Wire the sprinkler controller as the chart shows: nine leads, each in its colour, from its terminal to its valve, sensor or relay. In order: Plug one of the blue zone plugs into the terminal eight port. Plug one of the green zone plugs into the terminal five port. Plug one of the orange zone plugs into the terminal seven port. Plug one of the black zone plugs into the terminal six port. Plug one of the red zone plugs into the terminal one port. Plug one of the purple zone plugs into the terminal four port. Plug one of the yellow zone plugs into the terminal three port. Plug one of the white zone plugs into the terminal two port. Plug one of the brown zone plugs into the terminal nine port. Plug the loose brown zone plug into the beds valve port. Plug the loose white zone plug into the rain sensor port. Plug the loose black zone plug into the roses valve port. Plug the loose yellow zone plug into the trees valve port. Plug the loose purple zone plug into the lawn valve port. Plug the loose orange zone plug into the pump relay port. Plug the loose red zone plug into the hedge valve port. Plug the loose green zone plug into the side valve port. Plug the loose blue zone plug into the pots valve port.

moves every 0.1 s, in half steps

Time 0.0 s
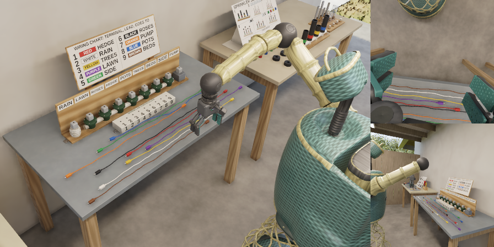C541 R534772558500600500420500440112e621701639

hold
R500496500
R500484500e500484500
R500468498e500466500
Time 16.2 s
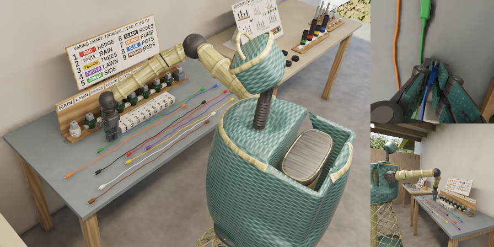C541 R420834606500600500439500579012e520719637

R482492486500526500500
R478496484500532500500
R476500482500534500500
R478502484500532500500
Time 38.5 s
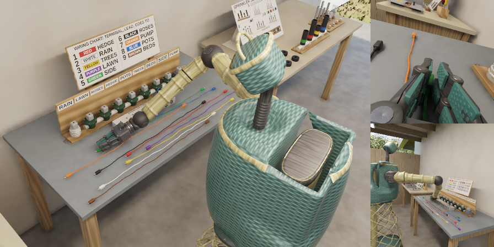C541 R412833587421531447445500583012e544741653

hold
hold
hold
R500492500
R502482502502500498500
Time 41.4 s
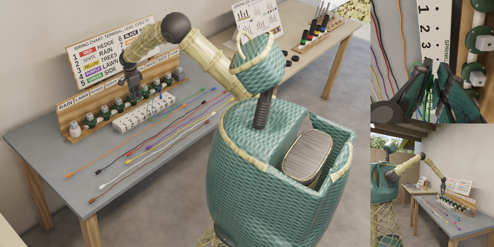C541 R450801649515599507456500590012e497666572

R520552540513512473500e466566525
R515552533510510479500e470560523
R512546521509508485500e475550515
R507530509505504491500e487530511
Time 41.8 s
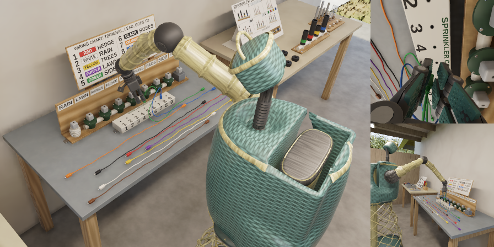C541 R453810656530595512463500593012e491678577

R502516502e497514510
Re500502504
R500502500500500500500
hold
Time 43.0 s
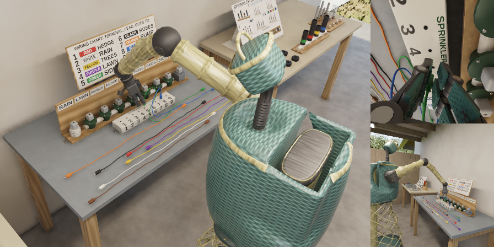C541 R453818658533593513464500593012e489683579

R496522504
R498520500
R500520498
R500520498
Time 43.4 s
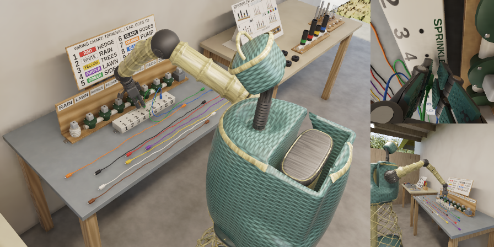C541 R452822658533593513464500593012e488686581

R500520500
R500524500
R500524498
R500522498
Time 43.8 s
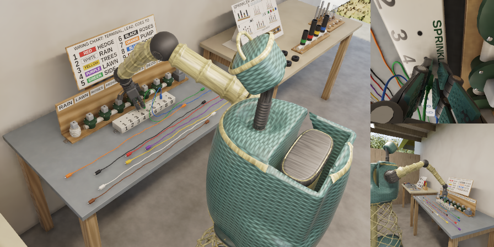C541 R452823658534593514464500593012e487689580

R500520498
hold
hold
R500512498
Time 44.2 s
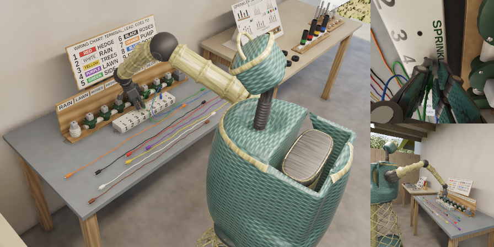C541 R452823658535593514464499593012e486689580

R502506498
R500502498
R500500498498500502510
hold
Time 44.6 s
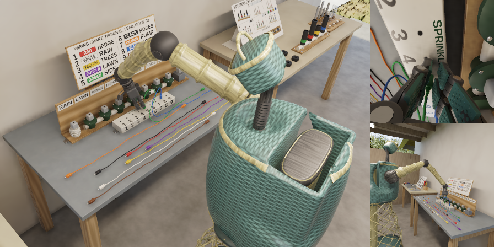C541 R452823658533593513463500593018e487688580

hold
R502498502
hold
R502498500
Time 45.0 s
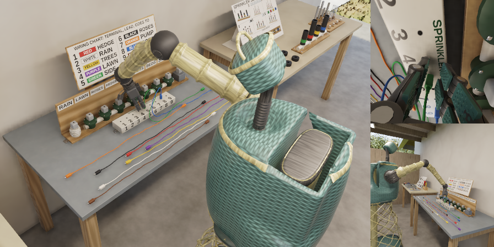C541 R452823658533593513464500593022e487688581

hold
hold
hold
R496490498
R489476495
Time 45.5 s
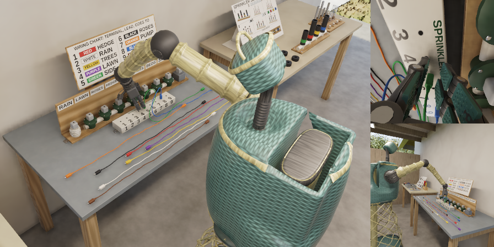C541 R452822658533593513464500593022e487687581

R481454492e509474493
R475438488498496502500
R473428489497486506500
R477428490495474509500
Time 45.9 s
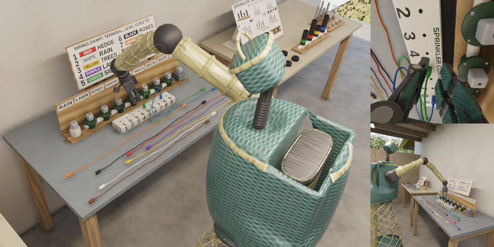C541 R447811656530594514459500591022e490679578

R485434493491462515500
R494444497488452519500
R508454503484444520500
R519462506482442518500
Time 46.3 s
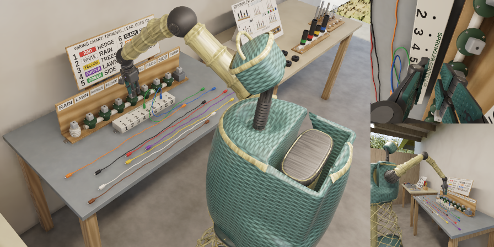C541 R446797656511599513427500568022e503664584

R529470509478442516500
R537476510475442515503e616466611
R546484514475442511503e616486617
R548492515475442509500
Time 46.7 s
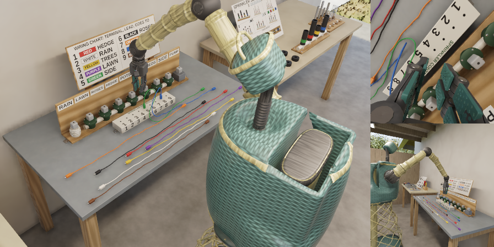C541 R454793658500600498405500531025e526656605

R550500515473442507500
R550502515472444503500
R550506515474444501500
R550508515474442497500
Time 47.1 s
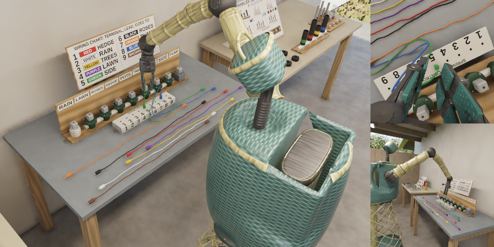C541 R465793661502598479401500488025e545662625

R550512513473442493500
R548512513473442491500
R548516513475442488500e506556542
R548516513477442486500e493554531
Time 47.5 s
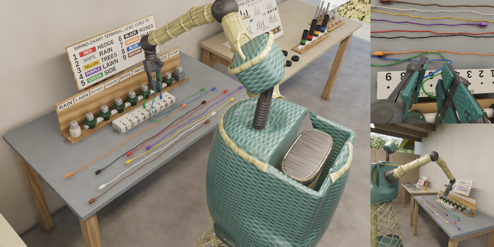C541 R476796665521591465415500447025e550673636

R548518513478442484500e478546516
R545518512482442482500e469540507
R545520512484442478500e460538502
R545520512485440475500
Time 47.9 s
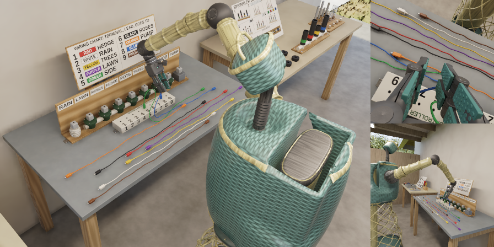C541 R486800668548582468445499416025e545682639

R544522514489440475500
R542524514491442475500
R542526514493442473500
R542528514497440472500e454512479
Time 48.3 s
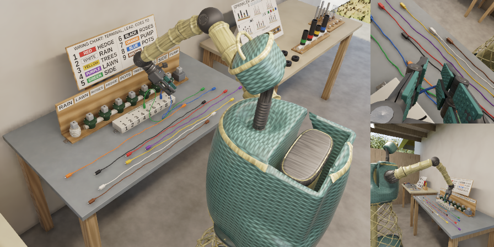C541 R494805671569571485480499402025e535686636

R540528514501440472500e455506474
R538528514503440474503e455500468
R536532515505440473500e450500465
R533532513510440475500e450500463
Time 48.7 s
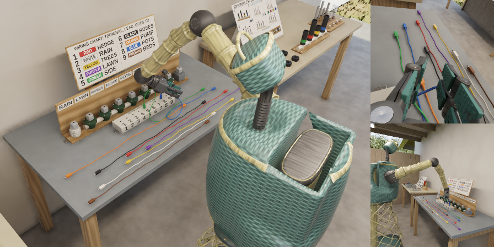C541 R504812675581554524529499404028e527687631

R531536513512440475500e445502457
R529538511514440477500e443506455
R525540510514446480500e443514457
R521540508515452484500e446522461
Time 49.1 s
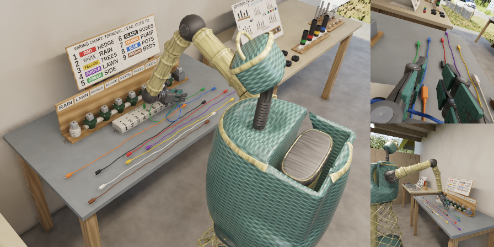C541 R510820678571537560565499424028e516689622

R515540505513462489500e453528469
R508536503509474493500e464530479
R504528500
R500516500502496500500
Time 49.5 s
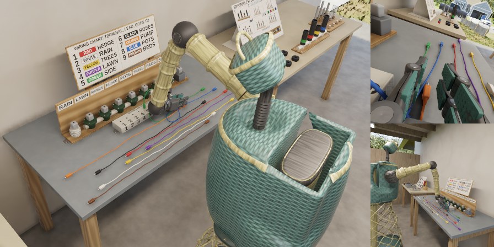C541 R512827678562531572576500435028e508695618

R498506498
R500502498
hold
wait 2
R502502498
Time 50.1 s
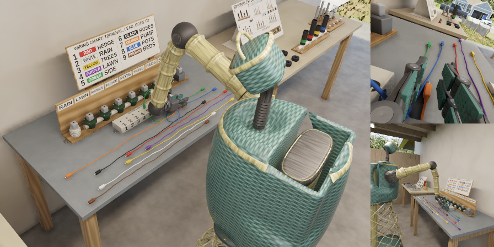C541 R511828678562531573576500435028e507696618

R502506498
R502512498
R502516498500502500500
R500518496
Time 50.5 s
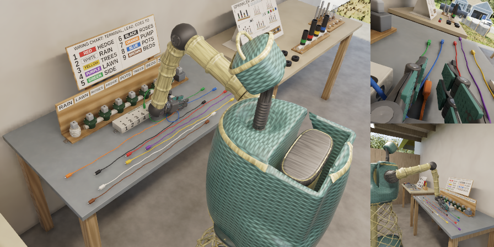C541 R512830678562531572576500435028e507698618

R500516498
R500512498
hold
R500502500
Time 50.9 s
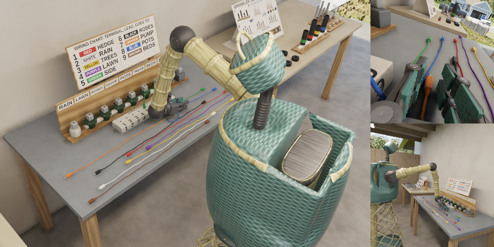C541 R512833678562530572576500434028e506700618

R500502500500500500472
hold
hold
hold
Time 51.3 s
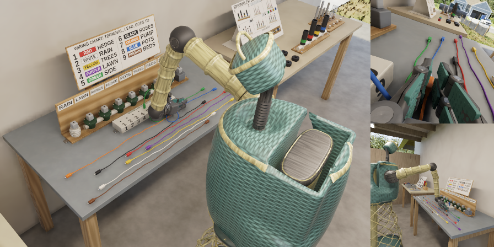C541 R512833678562530572576500434012e505700618

hold
hold
R502494498498500500500
R500486498496498502500e515480507
R498474500493494507500
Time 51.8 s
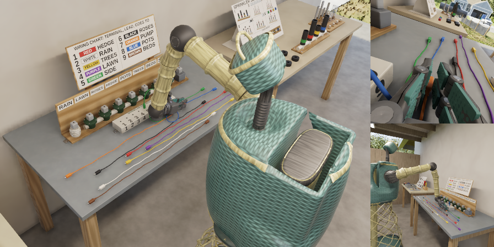C541 R512832678562532572576500435012e507698619

R496464500487490509500
R492454499481486514500
R488452497478484516500e565414512
R486452497476480517500e580414518
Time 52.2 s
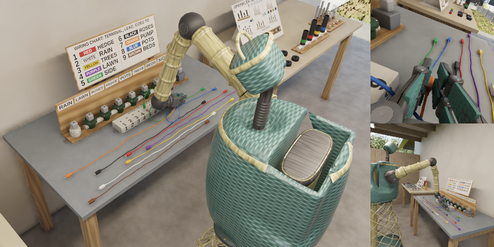C541 R510823677551546573582500443012e517683620

R484454500474480517500
R482454500472480517500
R478454498471480515500
R478456498471480515500
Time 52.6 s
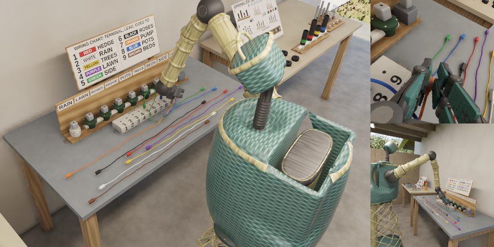C541 R506814677533566568590500456012e535667624

R476458502469480513500e603454526
R472460503469480513500e603468530
R468462501469480511500e597478528
R466464501469480509500e592490531
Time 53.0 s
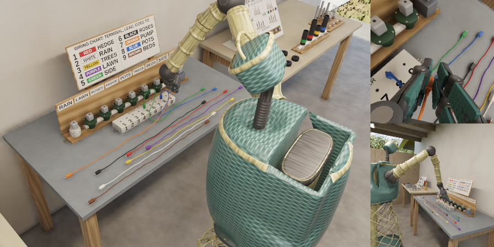C541 R501806677519580557595500468012e556659629

R462466502469480509500e586504536
R460470504469480507500e578518540
R458476504468480505500e571532543
R456482504468480505500
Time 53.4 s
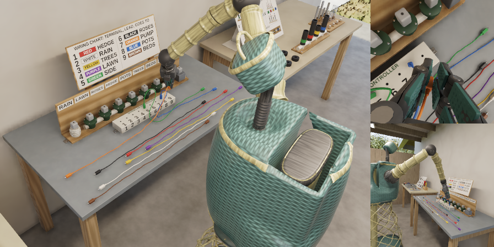C541 R492799678507592539599500483012e573662637

R454488505466480505500
R452494505466480503500
R452504505468480501500
R454516507468480499500
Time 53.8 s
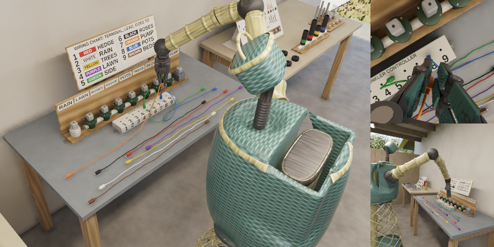C541 R481797679500599513600500500012e579674646

R458524506468480499500
R464532506468480499500
R468538505468480497500
R472542503469480495500
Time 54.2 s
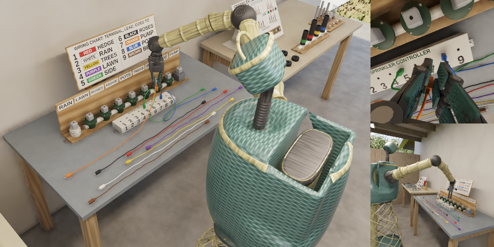C541 R474802680501600492599500513012e573690653

R478544502471482495500
R482542502478486496500
R488538501483490496500
R492528499490494497500
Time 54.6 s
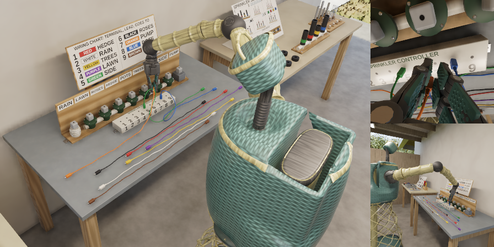C541 R470812681508596472596500526012e564704655

R496518498496496498500
R500506498
hold
hold
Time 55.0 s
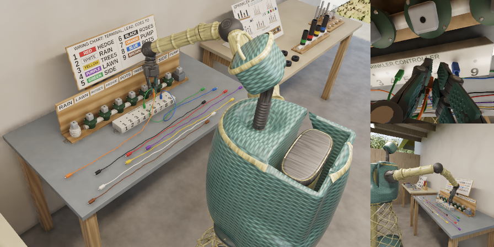C541 R469815681509595471596500528012e562706656

hold
R500504500
R502506500
R506512501
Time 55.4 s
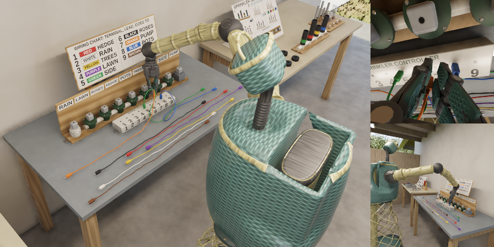C541 R470816681509595471596500528012e562706656

R510518503e509516507
R508522501
R506522501
R502520500
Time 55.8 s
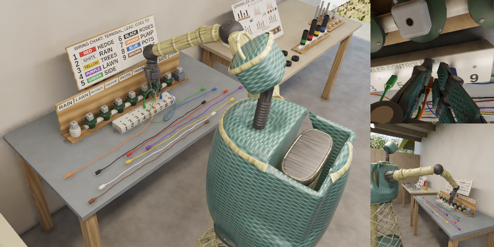C541 R471821682509595470596500528012e563709657

R500518498
R500518498
R500520498
R500522498
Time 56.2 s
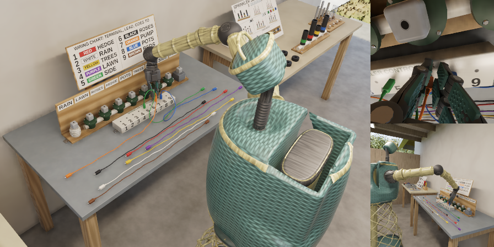C541 R471823682509595470596500528012e562711657

R500524498
R500524498
R498518498
hold
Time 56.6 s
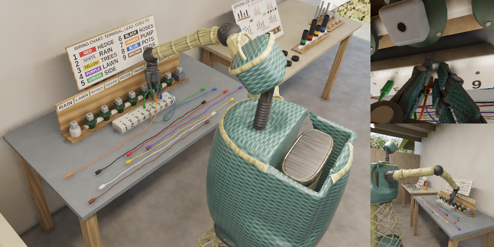C541 R471824682509595469596500528012e561712657

hold
R500512498
R500506498
R498502496
